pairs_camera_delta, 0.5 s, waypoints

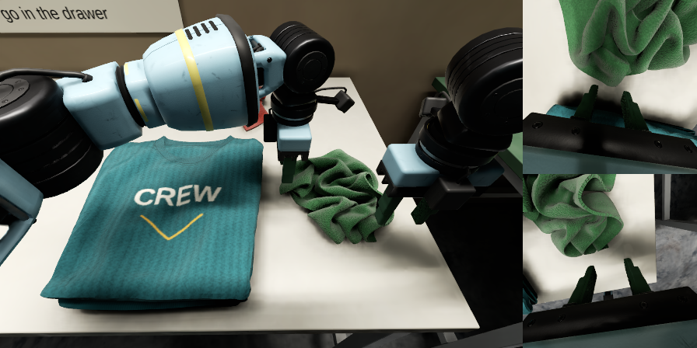R 208 61 367, 0 68 74, 100 -1 0, 46. L 48 -12 474, 0 67 74, 1 74 -67, 38. Base. Head 0 48. Camera 1214, 0 -67 -74

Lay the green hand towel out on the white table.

R: position x=+0 y=+0 z=+0 | L: position x=+1 y=+34 z=+38 rotation rx=+0.1 ry=+0.1 rz=+0.0 | base forward=+0 left=+0 turn_left=+0.0
